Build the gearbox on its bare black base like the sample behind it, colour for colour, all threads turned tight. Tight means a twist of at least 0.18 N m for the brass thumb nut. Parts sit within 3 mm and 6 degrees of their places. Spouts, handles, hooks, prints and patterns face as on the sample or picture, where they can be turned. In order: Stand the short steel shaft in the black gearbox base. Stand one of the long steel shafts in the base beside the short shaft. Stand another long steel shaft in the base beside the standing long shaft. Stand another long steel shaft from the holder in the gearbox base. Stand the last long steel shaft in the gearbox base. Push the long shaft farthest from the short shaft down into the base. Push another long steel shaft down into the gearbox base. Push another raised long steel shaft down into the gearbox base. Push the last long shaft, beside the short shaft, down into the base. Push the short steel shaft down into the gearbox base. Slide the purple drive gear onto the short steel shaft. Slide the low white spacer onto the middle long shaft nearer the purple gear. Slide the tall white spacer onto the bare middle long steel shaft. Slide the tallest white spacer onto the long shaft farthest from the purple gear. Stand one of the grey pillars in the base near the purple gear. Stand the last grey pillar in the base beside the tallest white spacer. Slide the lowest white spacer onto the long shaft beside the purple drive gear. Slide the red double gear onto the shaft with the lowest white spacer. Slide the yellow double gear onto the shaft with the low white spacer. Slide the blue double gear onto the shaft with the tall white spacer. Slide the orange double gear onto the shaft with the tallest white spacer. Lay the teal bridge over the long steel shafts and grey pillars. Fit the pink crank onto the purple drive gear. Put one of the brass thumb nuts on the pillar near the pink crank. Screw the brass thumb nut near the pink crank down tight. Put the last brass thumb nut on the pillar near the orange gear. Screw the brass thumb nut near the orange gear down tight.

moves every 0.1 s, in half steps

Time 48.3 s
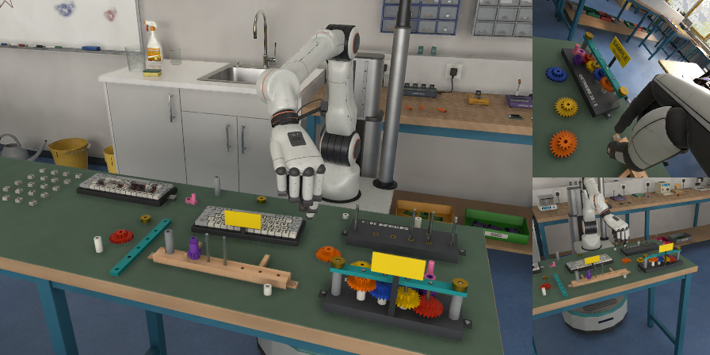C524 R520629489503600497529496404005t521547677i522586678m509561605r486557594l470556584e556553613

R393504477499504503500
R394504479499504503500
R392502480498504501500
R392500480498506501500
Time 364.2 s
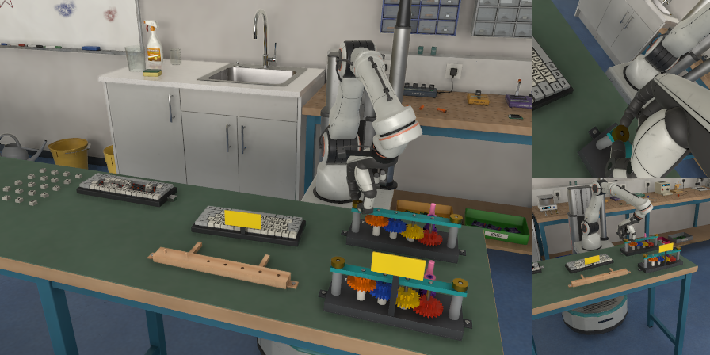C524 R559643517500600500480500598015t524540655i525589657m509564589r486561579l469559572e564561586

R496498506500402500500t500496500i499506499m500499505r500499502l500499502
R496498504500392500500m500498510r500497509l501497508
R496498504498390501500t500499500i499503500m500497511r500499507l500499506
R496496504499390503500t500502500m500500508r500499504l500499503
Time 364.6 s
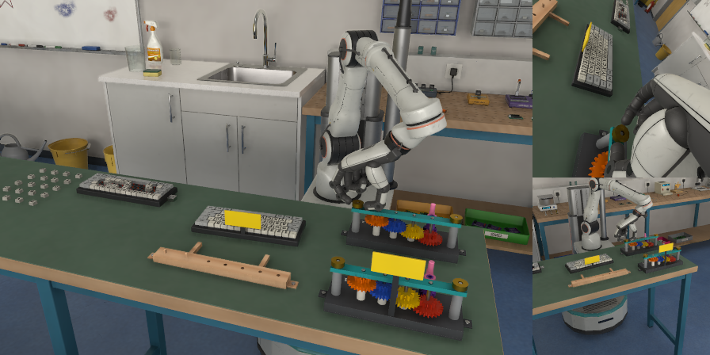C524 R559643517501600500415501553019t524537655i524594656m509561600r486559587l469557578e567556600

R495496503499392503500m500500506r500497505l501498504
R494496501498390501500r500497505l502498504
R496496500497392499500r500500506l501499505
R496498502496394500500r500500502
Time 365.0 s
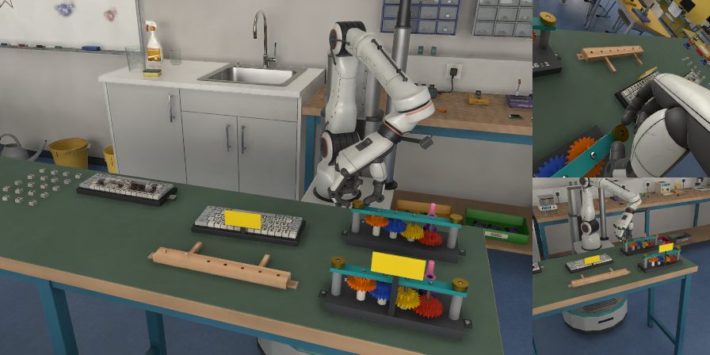C524 R558643517501600502404501473017t524539655i524594657m509562605r486557593l470555583e563552624

R496498500496402500500r500501502
R497496499496414500500m500500501
R497496499496422500500
R498498501497430499500
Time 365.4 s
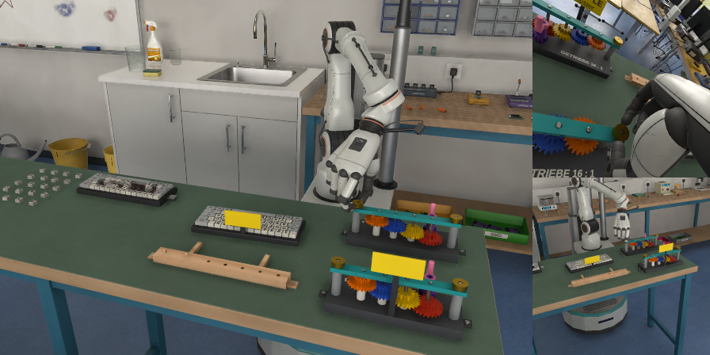C524 R558643517500600502440501420017t524540655i524594657m509561605r486557594l470555584e560554644

R498496501497444499500
R497496499497454499500
R497498499497456499500
R497498499496458497500
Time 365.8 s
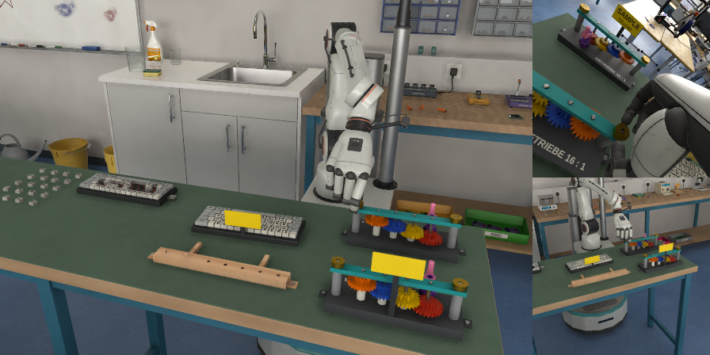C524 R558643516499600502469501405017t524540655i524594657m509561605r486557594l470555584e562555650

R499498498496458497500
R498498496497458499500
R496498497499460498500
R497498499499458498500
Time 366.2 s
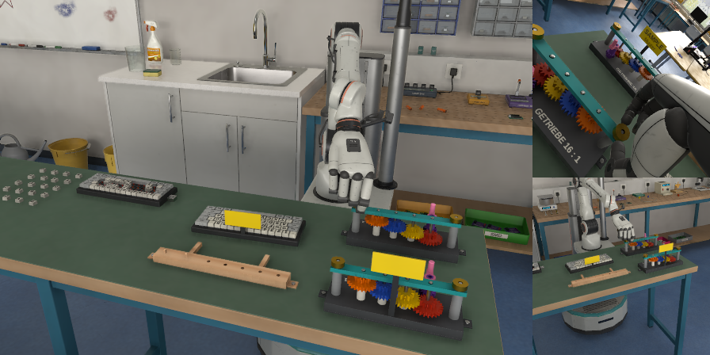C524 R558642516499600501504501400017t524540655i524594657m509561605r486557594l470555584e566555649

R499498498499458498500
R499498498499458498500
R499498498499454498500
R499498498499450498500
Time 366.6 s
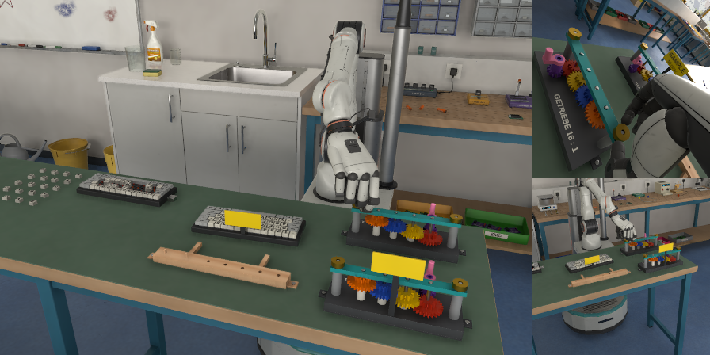C524 R558642516499600500538500408017t524540655i524594657m509561605r486557594l470555584e567554643

R499498498501446497500
R501500497501446497500
R501500497501438497500
R500500500502426499500
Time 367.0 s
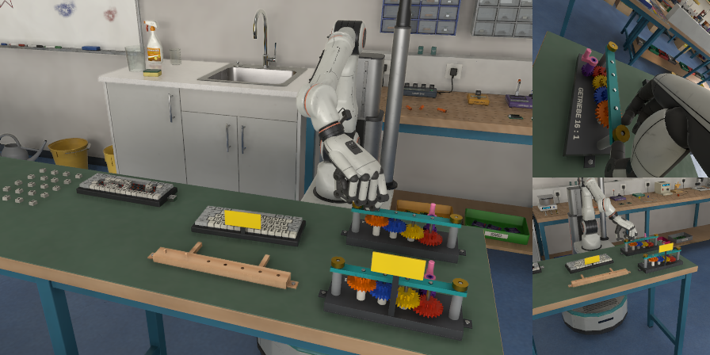C524 R558642515499600499575500434017t524540655i524594657m509561605r486557594l470555584e564552631

R500500500502420499500
R502500499504412498500
R502500499504404498500
R500500500504402500500
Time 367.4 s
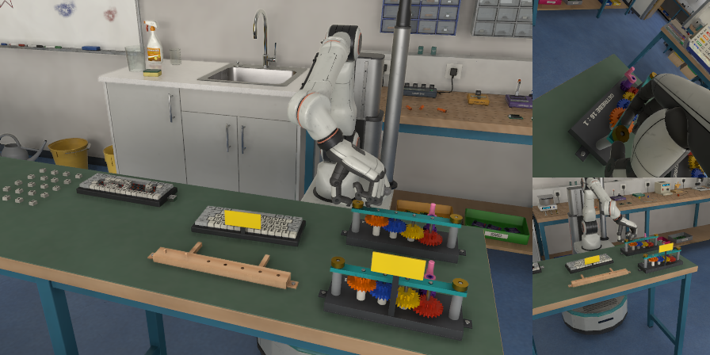C524 R559642515500600498600500497017t524540655i524594657m509561605r486557594l470555584e558553611

R501500502504406500500
R503500501504438500500
R500502500504478500500
R499500503
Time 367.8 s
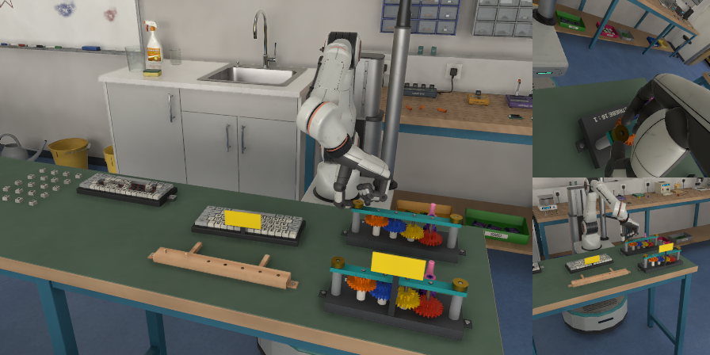C524 R559643515500600499594500534017t524540655i524594657m509561605r486557594l470555584e555556598

hold
Rt500502500i500498500
Rt501505500i501495500
Ri501495500
Rt500499500i501495500
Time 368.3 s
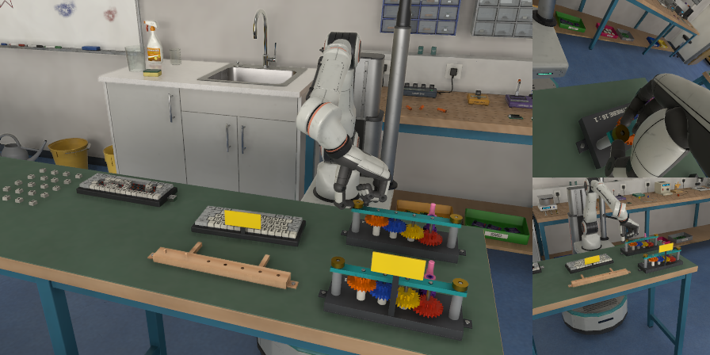C524 R559643515500600500594500533012t524542655i525590657m509561605r486557594l470555584e555557598

Ri500499500
Rt500502498i500497498m500500499r500500499l500500499
R499498503t501507497i501494496m500500496r500500496l501501497
Rt501510497i501491496m500499495l501501496
Rm500500495r500500496l501501496
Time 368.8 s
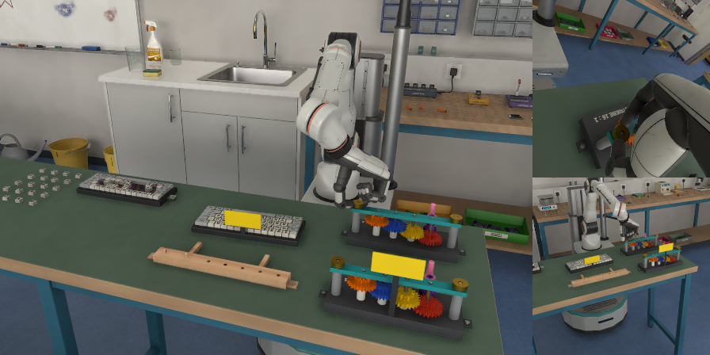C524 R559643515500600500594500533011t524543654i525588656m509561601r486557590l470556581e555557598

Rt501510497m500500495r500500496l501501496
R499496503500504500500i502491497m500500495r500500496
R499498503500536500500m500500496r500501496l500501497
R496498502500574500500m500500496r499501496l500501497
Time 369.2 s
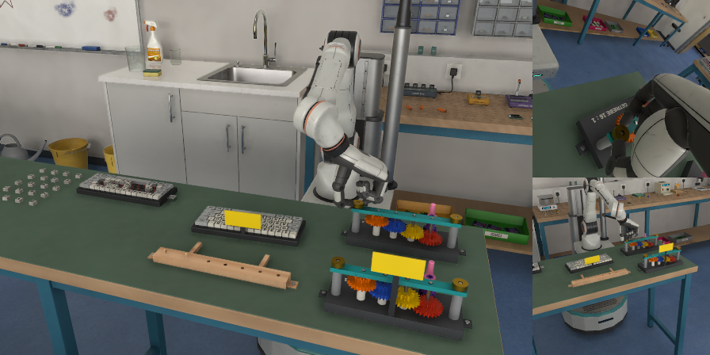C524 R559643515500600501599500515010t524543654i526587656m509561595r486558585l470557577e555556600

R496498502500594500500m500500496r499501496l500501497
R496498502497598499500
R496496504496594500500m500501497r500501497l500501497
R496496504496590502500
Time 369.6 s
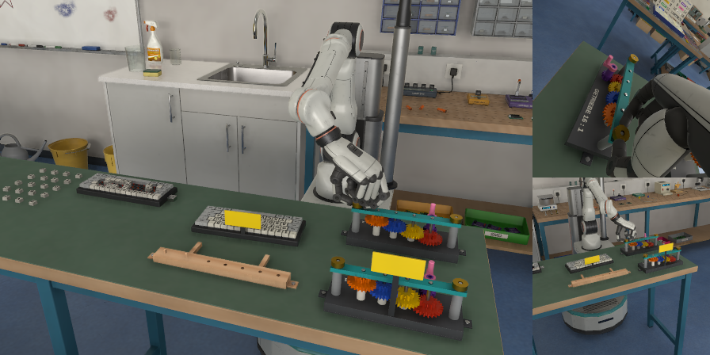C524 R558643515500600502585501447010t523543654i526587656m509562590r486558581l469559573e560552619

R496498504496584502500m500502498r500502498
R496498504496574500500
R497498504496562502500
R497498504496560502500t503509497i501491496r499502499
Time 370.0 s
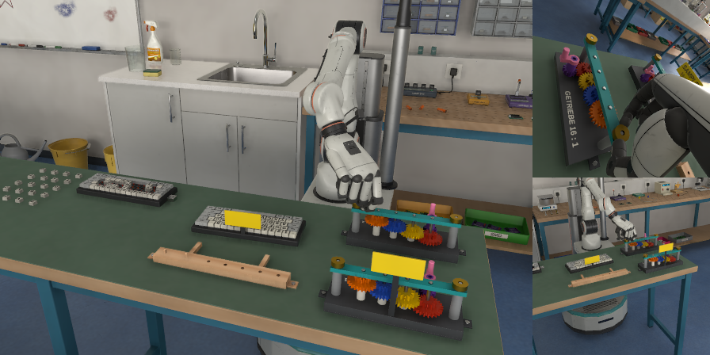C524 R558643515501600502545501411011t523543654i526587656m509564589r486560580l469559572e566553636

R497498504496554502500
R498498505497548504500
R498498505499542503500
R497498504498542501500
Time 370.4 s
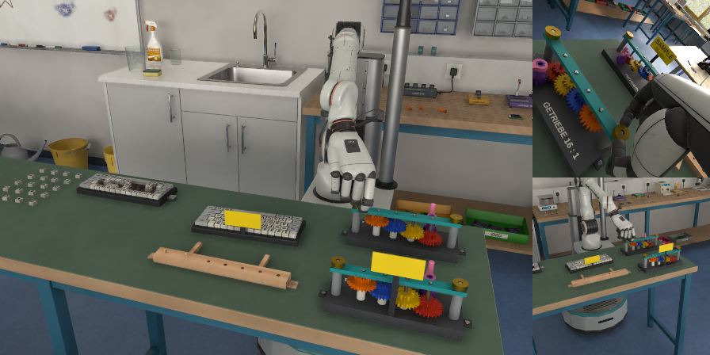C524 R558642516501600501511501401011t524544654i525588657m509564589r485561579l469559572e567555646

R497498504498542501500
R500498504499542503500
R500498504501542502500
R499498503500540500500
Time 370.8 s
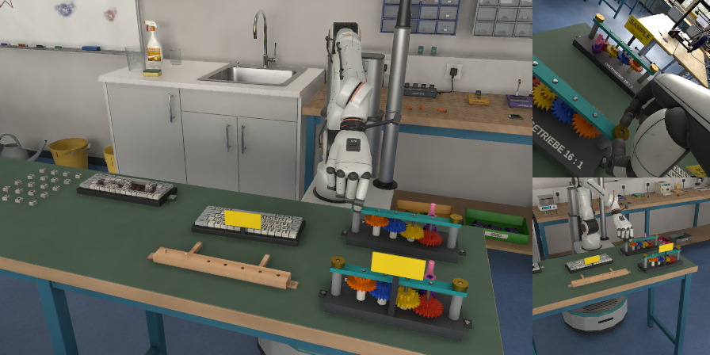C524 R558642516501600501479501402011t525544654i525588657m509564589r485561579l469559572e564556650

R499498503500540500500
R500498504501544502500
R500500504501550502500
R500500504501558502500
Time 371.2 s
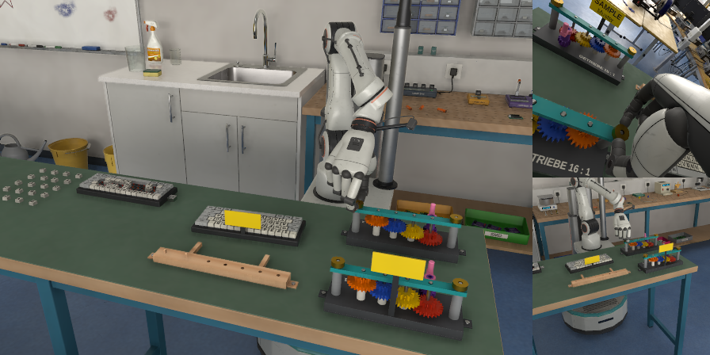C524 R558642516501600500446501416011t525544654i525588657m509564589r485561579l469559572e561555649

R498498505501562502500
R500498504501574502500
R500498504503590501500
R502500504503598501500
